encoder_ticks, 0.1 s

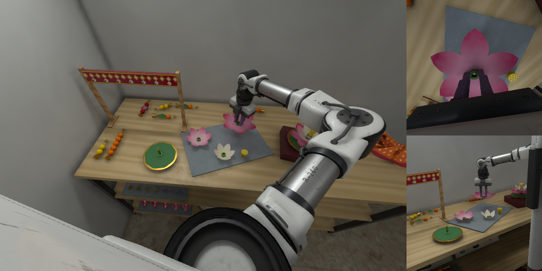R joints 39 101 -104 86 -78 77 -105, 816 22 119, 1 0 -100, -52 -86 0, 21. Torso joints 633. Base. Camera 243 23 661, 61 19 -77, 30 -95 0
2493,3198,865,3025,1159,2924,856,21,633,0,0,2048

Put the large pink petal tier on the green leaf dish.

2481,3209,874,3101,1157,2919,914,0,633,0,0,2048
